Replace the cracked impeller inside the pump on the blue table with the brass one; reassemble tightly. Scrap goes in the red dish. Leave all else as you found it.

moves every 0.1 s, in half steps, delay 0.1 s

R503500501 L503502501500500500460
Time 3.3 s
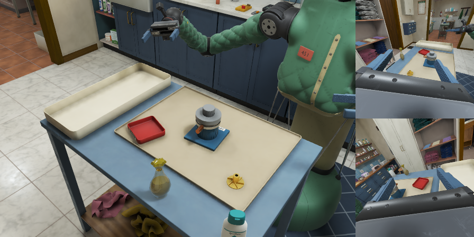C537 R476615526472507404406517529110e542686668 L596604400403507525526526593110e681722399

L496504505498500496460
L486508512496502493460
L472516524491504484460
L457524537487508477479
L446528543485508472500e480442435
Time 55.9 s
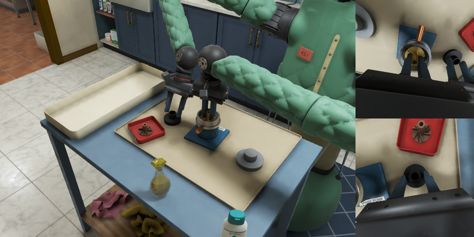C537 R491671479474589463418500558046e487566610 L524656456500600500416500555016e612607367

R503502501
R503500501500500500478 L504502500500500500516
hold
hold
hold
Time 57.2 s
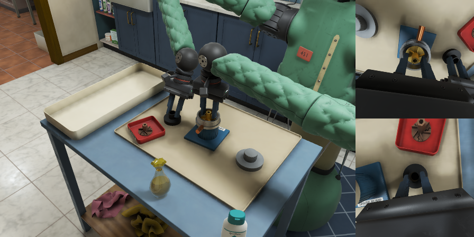C537 R491672479474589463418500558028e487566610 L524653456500600500416500555032e613605367

R507444496 L531442469498496508500
R516424491 L558474436494492519500
R531410478 L576502417493490524500e614500442
R546410468 L577512416494490522500
R551410465 L577530419499490510500
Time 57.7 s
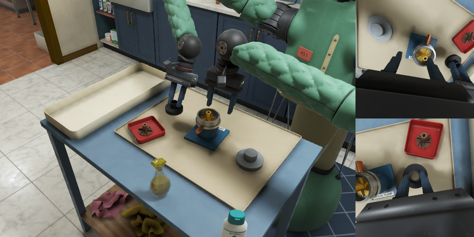C537 R494656477474589463418500558028e491558612 L533642446489599497414492551064e628599359

R551418465e516448462 L572546428503490496500
R561438457e510450444 L567562438504490486500
R571466450e508454423 L556566453506492483500
R576496447e504462407 L547562461506492483500
R573518451e500474404 L537552468506494485500
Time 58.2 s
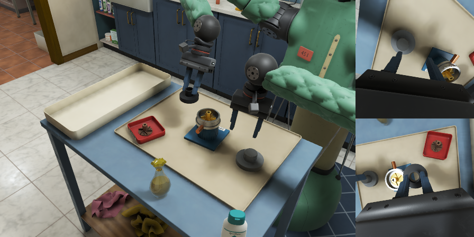C537 R509638467474589463418500558028e495544601 L550653428491600497410493543064e651606350

R560526460e498484414 L525534479503496489500
R545524470e497494433 L517522489
R532516483e491508455 L510510497
R522510490e486518471 L504504500499500498500
R511506496e489516483 L501500502
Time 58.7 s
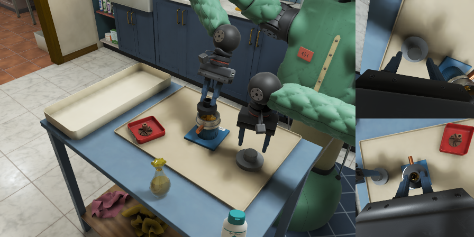C537 R523643457474589463418500558028e495540583 L556662423499600500409499540064e657611348

Re493510492
hold
R501500502
hold
hold
L499502503
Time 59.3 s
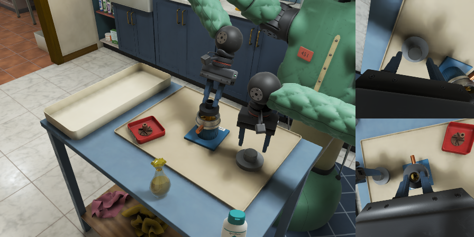C537 R524643456474589463418500558028e494542582 L556661423500600500409500540064e657610348

R499500503
L500502504
hold
hold
R503502501
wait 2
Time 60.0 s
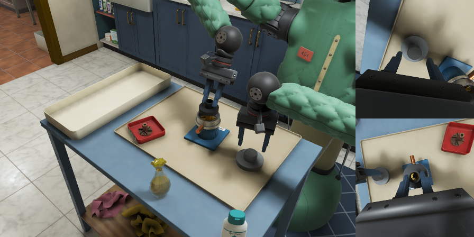C537 R524643456474589463418500558028e494542582 L556662423500600500409500540064e657611348

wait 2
R501502502
R501508502
R501510502
R503512501
R503512501
R503512501
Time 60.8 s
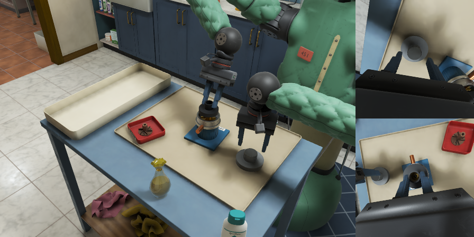C537 R523645456474589463418500558028e494542581 L556662423500600500409500540064e657611348

R501512502
R502512504
R501512502
R501510502
R501510502
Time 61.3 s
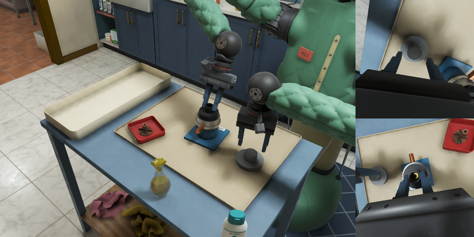C537 R524648456474589463418500558028e493543580 L556662423500600500409500540064e657611348

R503512501
R503512501
R501512502
R501510502
R501512502
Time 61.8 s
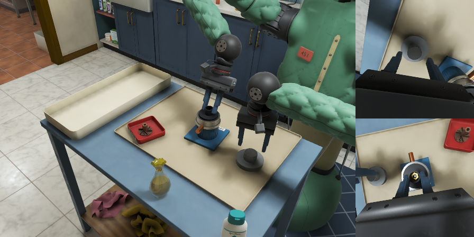C537 R524650456474589463418500558028e492544579 L556662423500600500409500540064e657611348

R501512502
R501512502
R503510501
hold
R501500502
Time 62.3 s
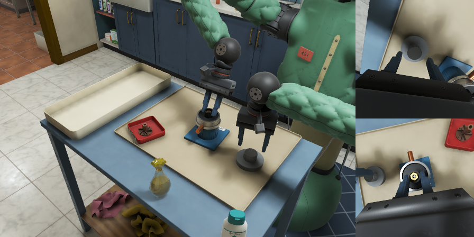C537 R524653456474589463418500558028e491546578 L556662423500600500409500540064e657611348

hold
hold
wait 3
R503502501 L501510502500496500500
L503520501500490500500
L503532501500482500500
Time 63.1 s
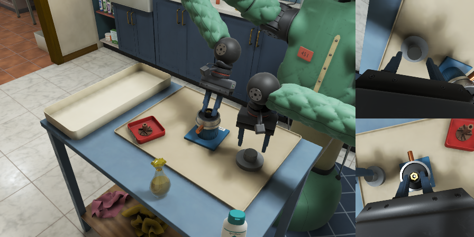C537 R524653456474589463418500558028e491546578 L556663423500600500408500539064e657611348

L503538501500478500500
L501538502500478500500
L501532502500482500500
L501522502498488501500
L503514501498492501500
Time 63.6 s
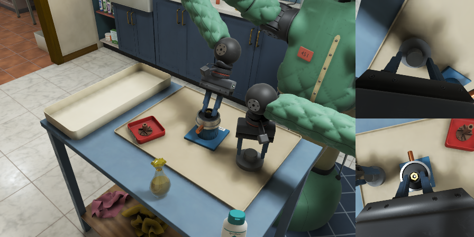C537 R524653456474589463418500558028e491546578 L556671423501600500403500523064e657615348

L503508501
hold
hold
R501500502500500500511 L501500502500500500460
L501500502500500500460
L501500502500500500460
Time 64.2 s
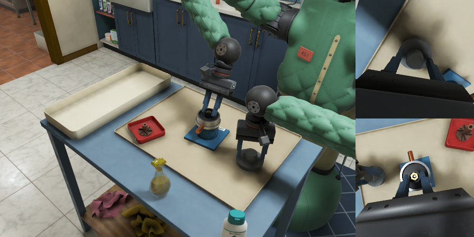C537 R524653456474589463418500558028e491546578 L556672423500600500402500520064e657616348

L501502502500500500460
L501502502500500500490
L501502502500500500490
L501502502500500500490
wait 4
R503486501 L501484502
R501468502 L501466502
R494444510500502500500 L497438506500498500500
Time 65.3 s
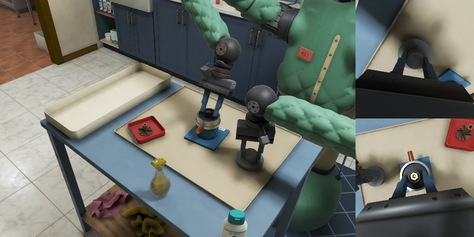C537 R524652456474589463418500558039e492545578 L556672423500600500402500520041e657616348

R487436523500504500500 L490420515500494500500e480456504
R470450546500510500500 L474410528500484500500e457446512
R455478568500516500500 L461412542500474500500
R445494578500520500500 L452412549500468500500
R445496578500520500500e499526585 L450416550500468500500
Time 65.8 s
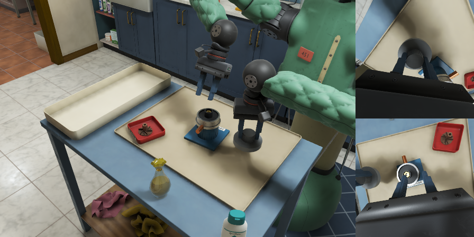C537 R518640465472589465422500563039e495542594 L551652428500600500400500509041e649605351

R448494579500520500500e502532586 L445428558500468500500
R449494578501520502500e503534585 L440444565500468500500
R448494579501520502500e510536584 L431470574500466500500
R448494576502520499500e510538581 L429490573501468502500
R448494576502520499500e512542580 L433508569501472502500
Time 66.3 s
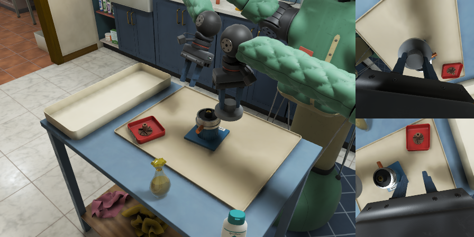C537 R504638485466589470435500576039e497550618 L536635444501600500402501480041e628593360

R448494576501520502500e514546579 L441518560501476502500
R450494575501520502500e515548576 L466534537500486500500
R450492575501520502500 L488544516
R453494572502518499500 L503540501
R457496567502516499500 L505528497499500503500
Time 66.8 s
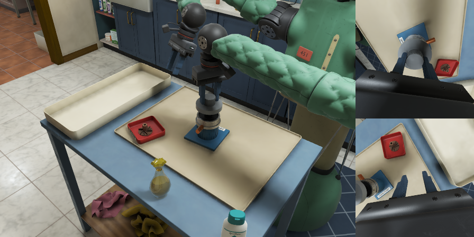C537 R489637505462589477449500586039e502563641 L523641457501600500407501464041e613594368

R463496557501514502500
R467496552501514502500
R473496542500512500500e508538527
R479498532500508500500e505532522
R486500521501506502500e501518511 L502502499
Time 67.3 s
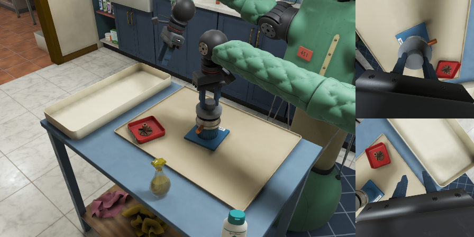C537 R480635520460590482460500592039e506576655 L524645457500600500407500464041e613596368

R493498513
R499498507
hold
R503500501
hold
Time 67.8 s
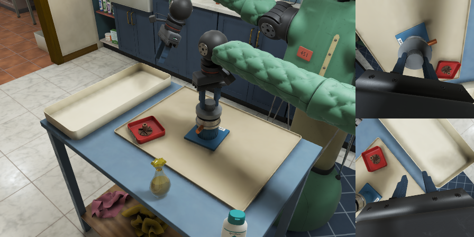C537 R477635523459590484463500593039e507580658 L524645457500600500407500464041e613596368

hold
hold
hold
R504498498 L504498498
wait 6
L503502501500496500500
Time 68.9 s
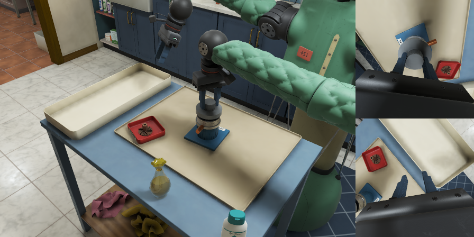C537 R477635523459590484463500593039e507580658 L524645456500600500407500464041e613596368

L503504501500492500500
L503506501500492500500
L503508501
L503510501500498500500
L504512498
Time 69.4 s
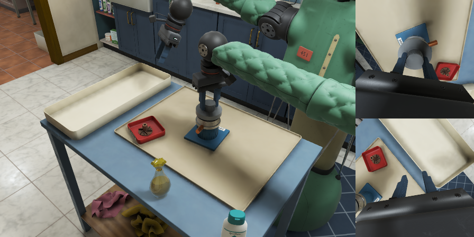C537 R477635523459590484463500593039e507580658 L524646457500600500409500460041e613597368

L504512498
L503512501
L503512501
L503512501
L502510499
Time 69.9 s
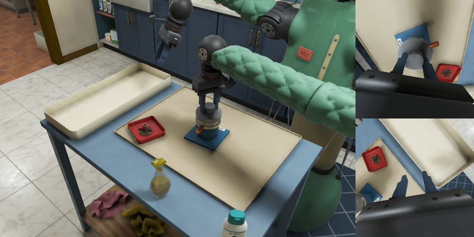C537 R477635523459590484463500593039e507580658 L524649456500600500409500459041e613598368

L503510501
L504512500
hold
hold
L504510500500540500500
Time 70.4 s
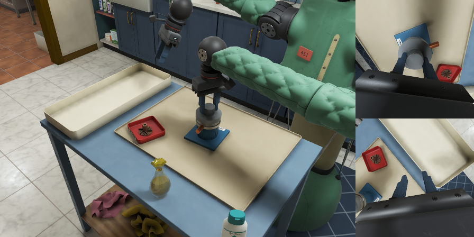C537 R477635523459589483463500593039e507580658 L524650456500600500409500459041e613599367

L504510500500582500500
L504510500500606500500
L504508500500614500500
L504508500500618500500
L504506500500618500500
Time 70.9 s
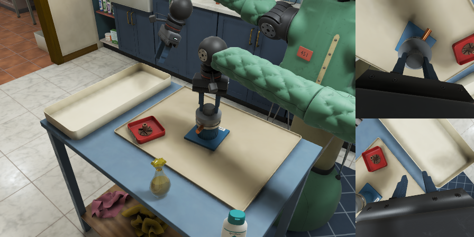C537 R477635523459590484463500593039e507580657 L524650456500600499406500535041e612602367

L504506498500618500500e495510503
L504506498500620500500
L504506498500618500500
L504506498500620500500
L502506499500620500500
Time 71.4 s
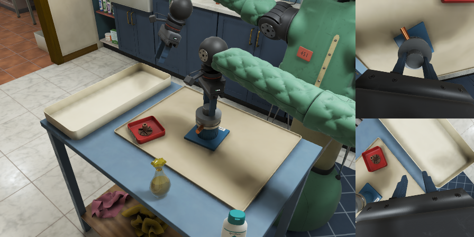C537 R477635523459589484463500593039e507580658 L524650456500600500482500598041e613605367

L502506499500616500500
L502506499500618500500
L502506499500618500500
L502506499500620500500
L502506499500618500500e495508503
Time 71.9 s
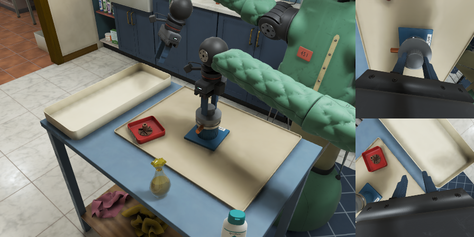C537 R477635523459590484463500593039e507580658 L524650456499600500575500566041e612608367

L502506499500618500500
L503506501500616500500
L501506502500618500500
L501506502500618500500
L501506502500618500500
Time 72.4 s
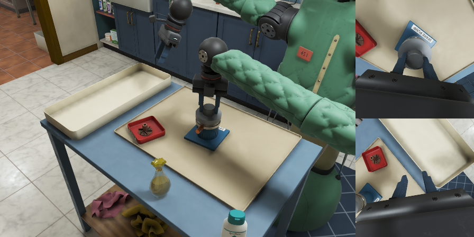C537 R477635523459590484463500593039e507580658 L524650456500600500595500468041e612611367

L503504501500616500500
L503504501500618500500e495506503
L504506503500620500500
L504506503500618500500
L504506503500618500500
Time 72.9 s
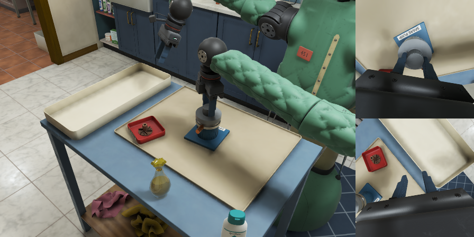C537 R477635523459590484463500593039e507580658 L523650456500600500522500402041e611612367

L504506503500614500500
L504506503500600500511
L503506501500562500500
hold
L504504500
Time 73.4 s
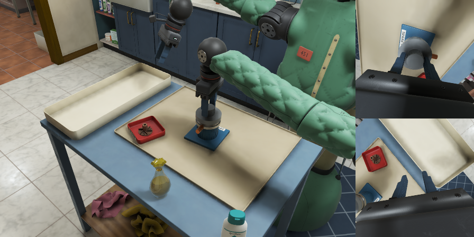C537 R477635523459590484463500593039e507580658 L523651456501600500446500416052e611614368

L504500500501494502500
L504500500501462502500
L502500499500424500500e495492503
L502500499500398500500
L503500501500390500500
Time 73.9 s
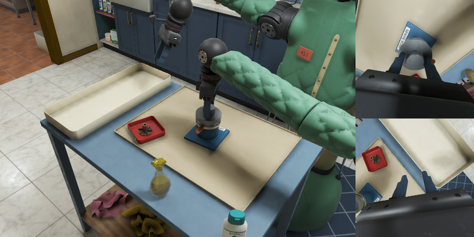C537 R477635523459589484463500593039e507580658 L524651456500600500479500402052e611614367

L503502501500388500500
L502500499500386500500
Re498494492 L502500499500388500500e496488502
L502500499500388500500
L503498501500386500500
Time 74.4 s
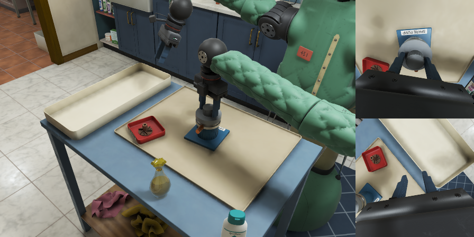C537 R477635523459590484463500593039e507580658 L524651456500600500571500430052e611612367

L503500501500386500500
L504500500500388500500
L504502498500384500500
L502500499500386500500
L503500501500386500500
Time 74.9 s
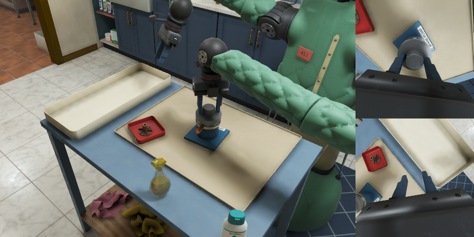C537 R477635523459590484463500593039e507580658 L524651456500600500597500524052e612610367

L503500501498388501500e496488502
L503500501498388501500
L502500499500384500500
L503502501500384500500e498488501
L504500498500384500500
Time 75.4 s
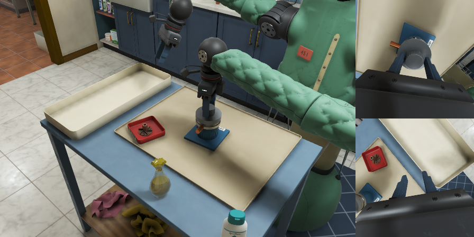C537 R477635523459590484463500593039e507579658 L524651456500600500531500595052e612608367

L503500501500386500500
L502500499500386500500
L502500499498386501500
L502500499498388501500
L503500501500386500500e496484505
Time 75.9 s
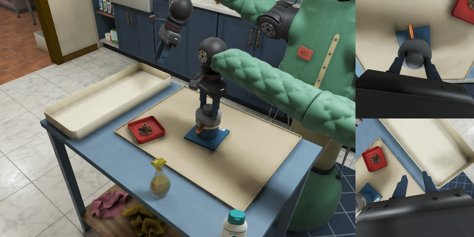C537 R477635523459590484463500593039e507579658 L524651456500600500436500577052e612605367

L503500501500386500500
L504500500500386500500
L503500501501392502500
L502500499500404500500
L502500499500440500500
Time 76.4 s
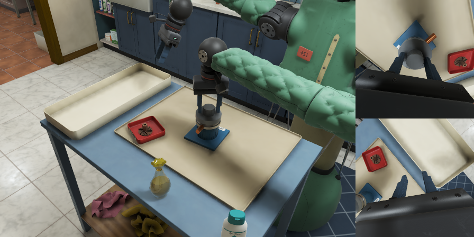C537 R477635523459589484463500593039e507580658 L524650456500600500401500489052e613601367

L503500501500474500500
L504502500
L504502500500500500460
L502502499500500500460
L502500499500500500460
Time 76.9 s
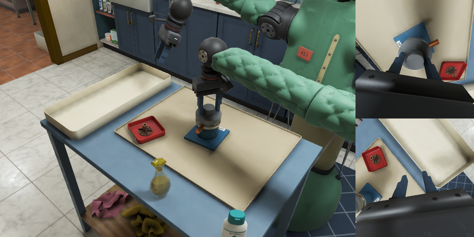C537 R477635523459590484463500593039e507580658 L524650456500600500405500470046e613600367

L503500501500502500460
hold
hold
L503502501500540500500
L503502501500582500500
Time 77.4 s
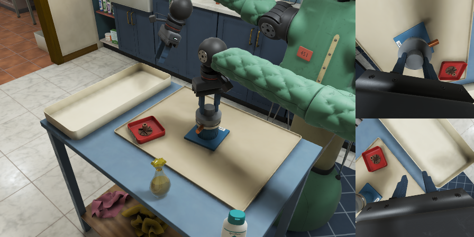C537 R477635523459590484463500593039e507580658 L524650456500600500404500473041e613600367

L503504501500606500500
L503504501500612500500
L503504501500616500500e493508504
L503504501500616500500
L503504501500618500500
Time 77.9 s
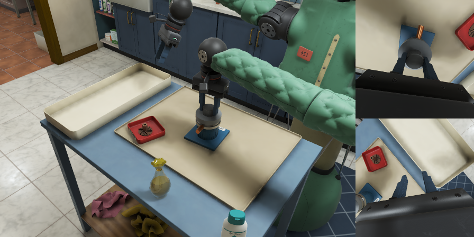C537 R477635523459590484463500593039e507580658 L524651456500600500422500563041e612603367

L503504501500618500500
L503504501500618500500
L503504501500618500500
L503504501500618500500
L503504501500618500500
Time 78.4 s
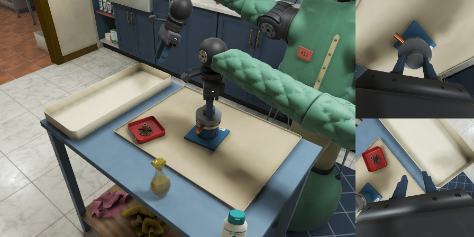C537 R477635523459590484463500593039e507580658 L524651456500600500515500599041e612606367

L503504501500616500500
L503504501500616500500e495508503
L503504501500600500500
L503504501500582500500
L503504501500568500500
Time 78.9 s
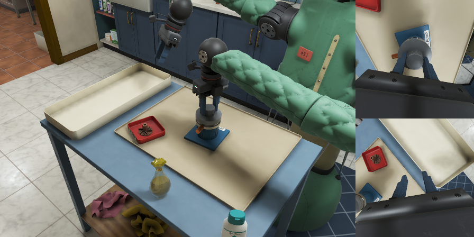C537 R477635523459590484463500593039e507580658 L524651456500600500589500545041e612609367

L503504501500562500500
L503504501500560500500
L503504501500560500500
L503504501500558500500
L503504501500558500500
